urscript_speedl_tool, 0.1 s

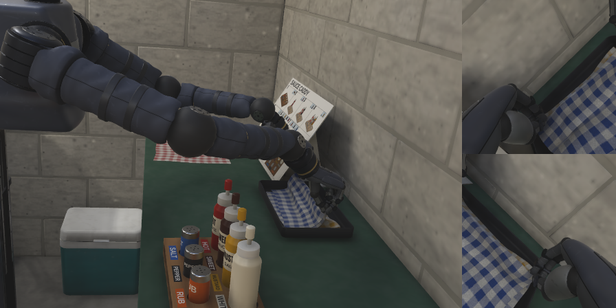R 284 534 1178, 13 99 5, 93 -14 34, 0, tips 15 46 121, 23 56 124, 6 51 123, -11 42 56, -22 42 51. L 251 535 1409, 14 99 -1, -99 14 7, 0, tips 14 -50 121, 21 -56 125, 4 -53 123, -13 -51 122, -28 -53 109. Base. Camera 605, 3 33 94, 100 -9 0

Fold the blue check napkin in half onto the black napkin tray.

speedl(in_tool([0.000, 0.000, 0.000, 0.00, 0.00, 0.00]), a=5) # right
rq_move(255) # right
set_thumb([0.000, 0.000, 0.000]) # right
set_index([0.000, 0.000, 0.000]) # right
set_middle([0.000, 0.000, 0.000]) # right
set_ring([0.000, 0.000, 0.000]) # right
set_little([0.000, 0.000, 0.000]) # right
speedl(in_tool([0.005, -0.003, 0.000, 0.00, 0.00, 0.00]), a=5) # left
rq_move(255) # left
set_thumb([0.000, 0.000, 0.000]) # left
set_index([0.000, 0.000, 0.000]) # left
set_middle([0.000, 0.000, 0.000]) # left
set_ring([0.000, 0.000, 0.000]) # left
set_little([0.000, 0.000, 0.000]) # left
set_base([0.000, 0.000, 0.00])
